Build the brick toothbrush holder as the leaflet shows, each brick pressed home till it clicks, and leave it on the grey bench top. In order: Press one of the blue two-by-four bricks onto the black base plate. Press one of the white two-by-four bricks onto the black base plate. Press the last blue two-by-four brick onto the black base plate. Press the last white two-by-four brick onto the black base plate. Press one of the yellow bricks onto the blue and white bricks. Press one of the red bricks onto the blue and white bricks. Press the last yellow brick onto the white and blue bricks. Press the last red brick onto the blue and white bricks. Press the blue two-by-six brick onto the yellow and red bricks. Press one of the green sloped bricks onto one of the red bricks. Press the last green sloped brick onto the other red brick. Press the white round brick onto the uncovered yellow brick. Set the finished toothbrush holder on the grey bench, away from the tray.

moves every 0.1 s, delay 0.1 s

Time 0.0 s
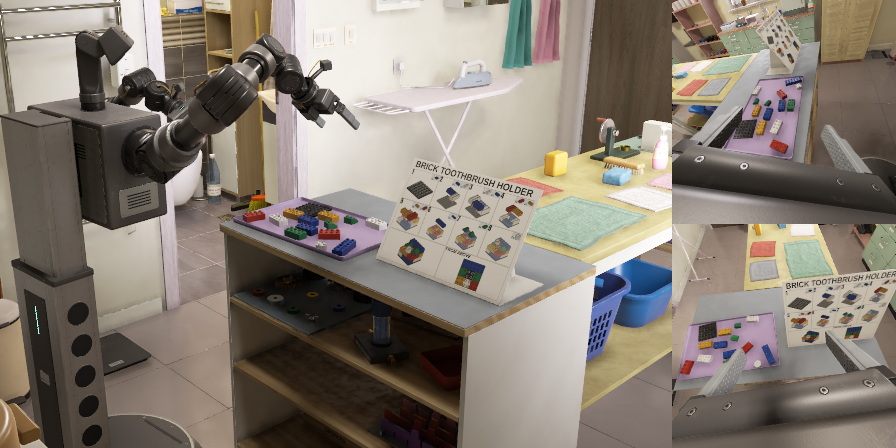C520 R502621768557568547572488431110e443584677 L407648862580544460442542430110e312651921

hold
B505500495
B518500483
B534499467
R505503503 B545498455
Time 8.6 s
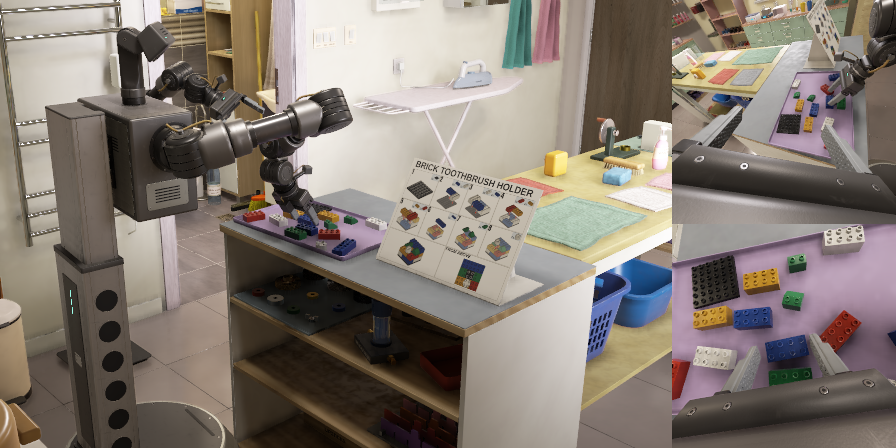C520 R478709838536582545578500438069e496614781 L434648900584544469451542424110e332650947

R501517501e503514500
R501518500
R501513500
R500506500
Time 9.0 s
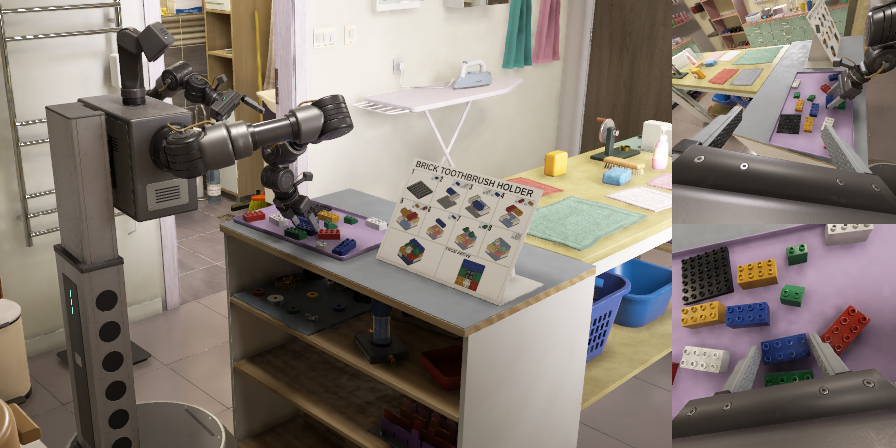C520 R478715838536582545578500438069e496619782 L434648900584544469451541424110e332650947

hold
hold
R500500500
R500500500500500500481
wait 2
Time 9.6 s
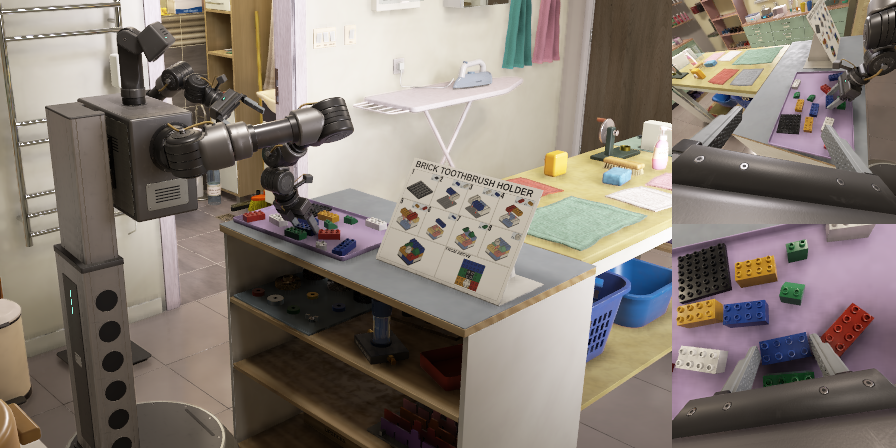C520 R478716839536582545578500437069e497620782 L434648900584544469451542424110e332650947

hold
hold
hold
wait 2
R500488502
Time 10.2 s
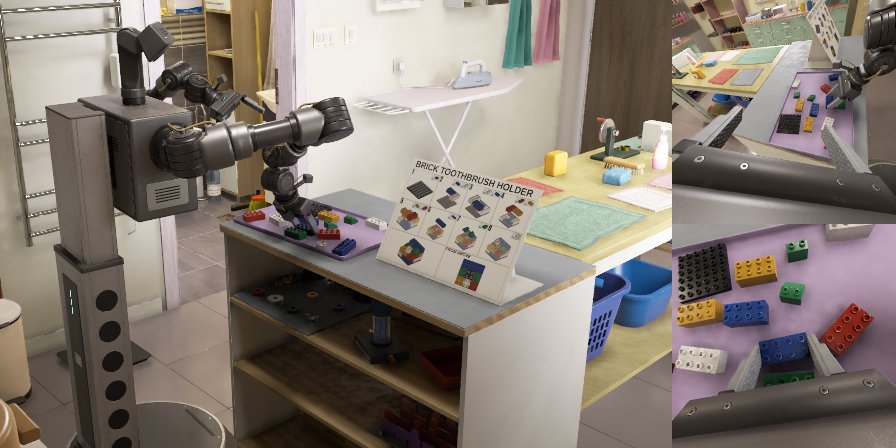C520 R478716839536582545578500438062e497620782 L434648900584544469451542424110e332650947

R501477506
R501476522500499500500
R501484539
R502492552e486495529
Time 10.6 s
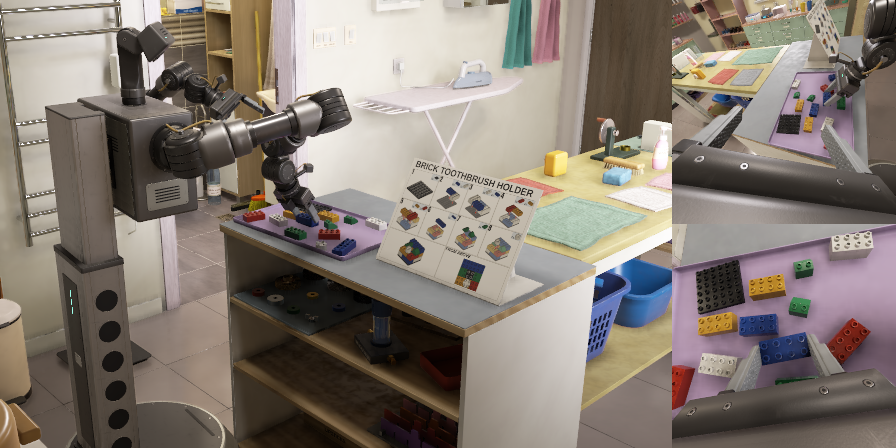C520 R478708844535582545579500438062e495614783 L434648899584544470451542424110e332650947

R503497558e485500532
R503499560501499500500e484505533
R503499559
R503500558
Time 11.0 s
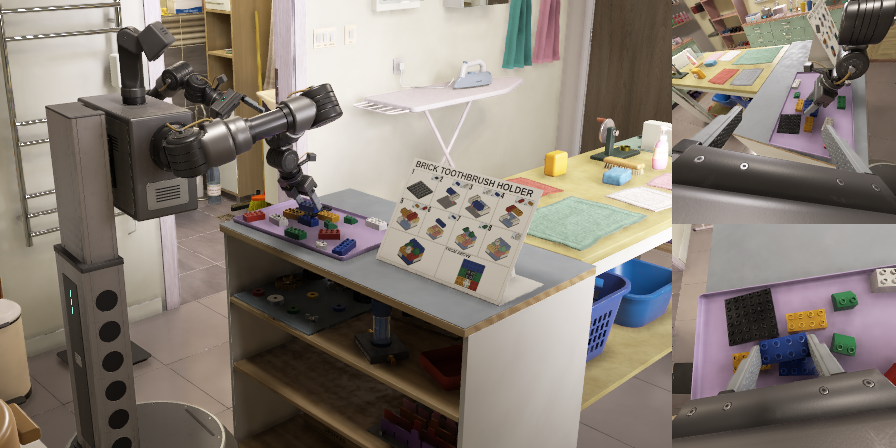C520 R480707868535582545579500439062e489614796 L434648900584544469451541424110e332650947

R503500558500499500500
R502501554
R502503545
R501508532
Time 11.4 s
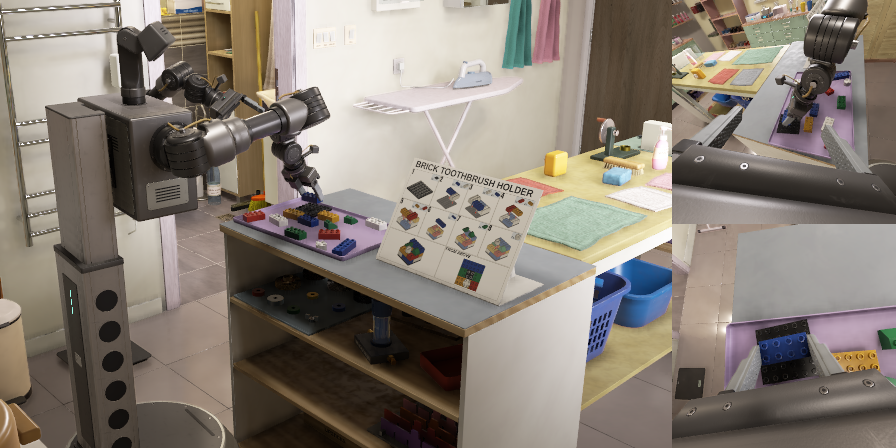C520 R481707891534582545580500439062e481619809 L434649900584544470451542424110e332650947

R501512519
R501510508
hold
hold
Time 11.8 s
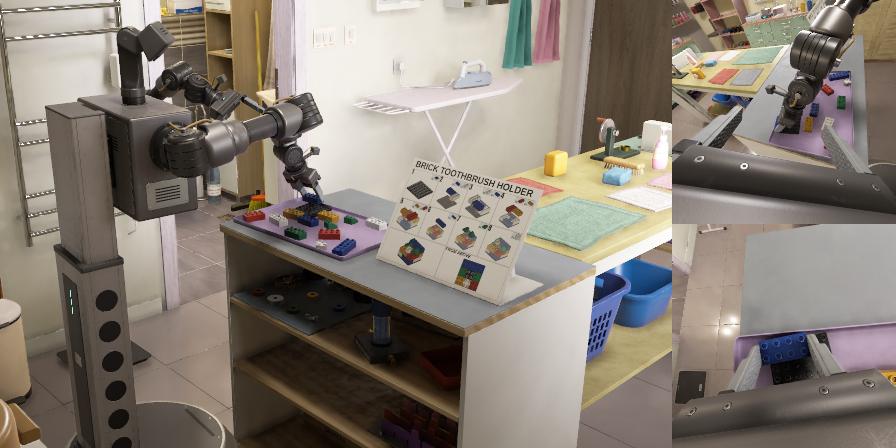C520 R482711899534582545580500439062e476624816 L434648900584544469451542424110e332650947

hold
R501502499500499500500
R501505498
R501505498500499500500
R501503499
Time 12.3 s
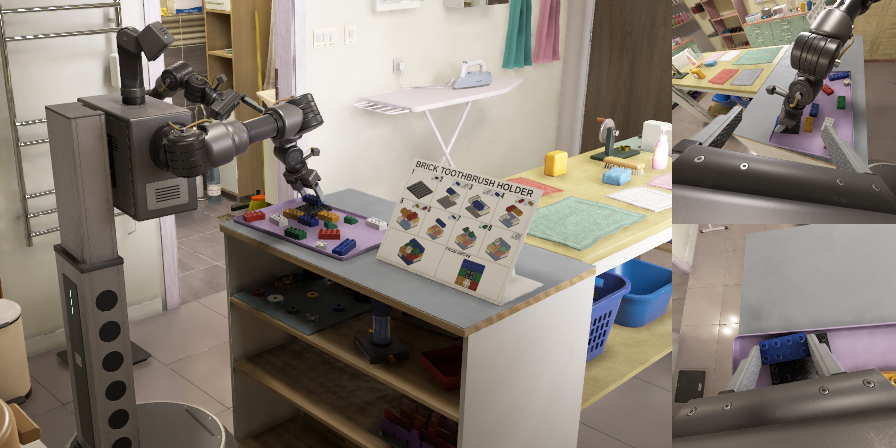C520 R482712898534582546580500440062e476624815 L434648900584544469451542424110e332650947

hold
R500501500
hold
hold
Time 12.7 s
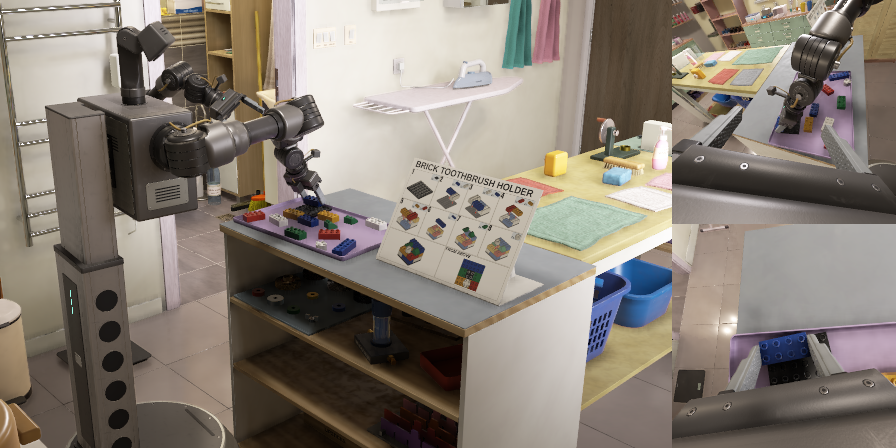C520 R482713898534582546580500441062e476625815 L434648900584544469451542424110e332650947

hold
R500503500
R499506500
R500509500499500501500
R500513500
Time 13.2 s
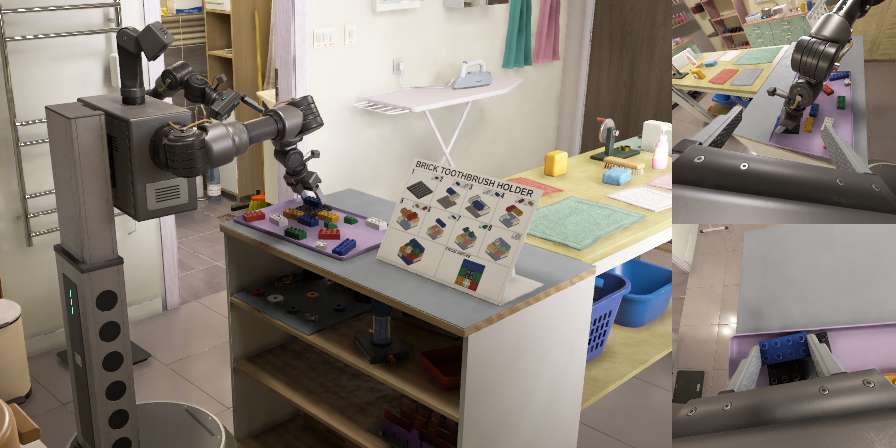C520 R482713898535582546580499440062e476626816 L434648899584544470451542424110e332650947

R500515499498500502500
R500517499
R501515500
hold
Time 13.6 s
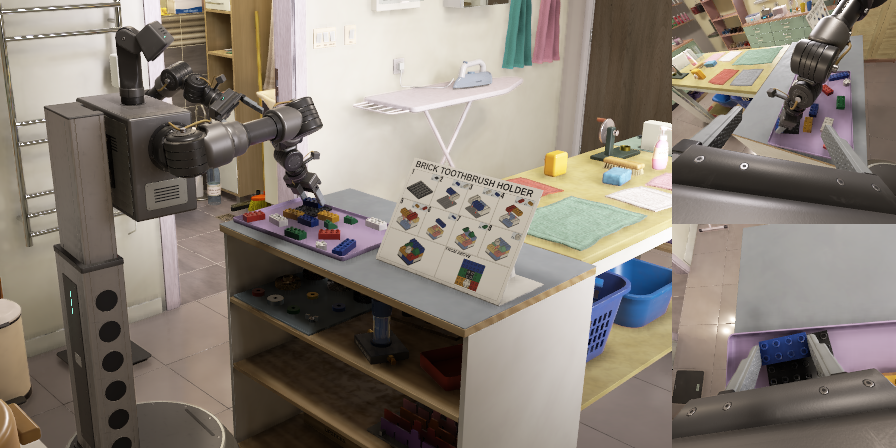C520 R482714898534582546580500440062e476627816 L434648899584544470451542424110e332650947

hold
hold
R501509500
R500505500499500501500
R500503500500500501500e499496500
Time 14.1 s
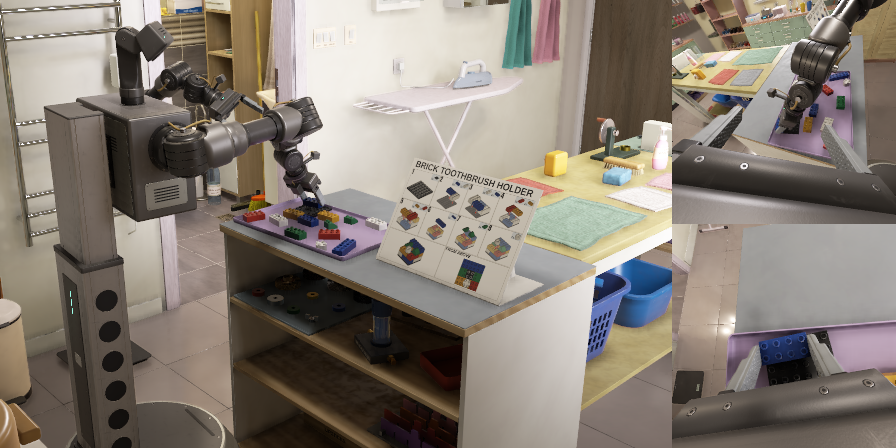C520 R482714898535582546580500440062e476627816 L434648899584544470451542424110e332650947

R500501500e499496500
R500500500
hold
hold
